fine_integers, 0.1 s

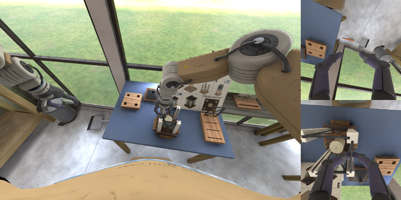R 386 -55 176, 2 3 -100, 12 99 3, 1, tips 0 -8 146, 0 10 146. L 358 421 292, 16 5 -99, -31 95 0, 42, tips 0 30 146, 0 -29 147. Base. Camera 90 5 709, 60 1 -80, 3 -100 0
38576,-5544,17648,1819,31183,477,148,0,-848,14551,0,960,14648,35826,42083,29216,-4684,29356,344,4200,0,2973,14600,0,-2887,14664,0,0,0

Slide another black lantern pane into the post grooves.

38602,-5587,17492,1821,31188,463,1674,0,-1948,14551,0,1960,14648,35856,42078,29209,-4682,29358,340,4198,0,2980,14598,0,-2897,14658,-5,7,4
